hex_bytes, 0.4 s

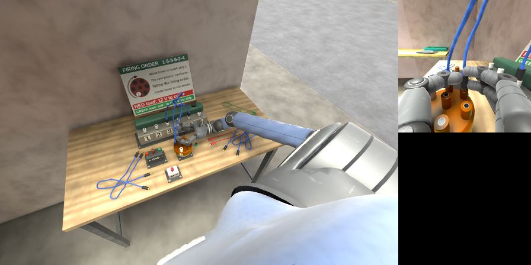R -133 768 614, -96 2 -29, -29 3 96, 3, tips 0 -15 158, 15 6 161, -15 15 160. Base. Head -38 50. Camera 900, 0 77 64, 100 0 0

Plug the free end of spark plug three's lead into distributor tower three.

77780380C800800800FFF8008008008007F17F28007F47FB800800800800800
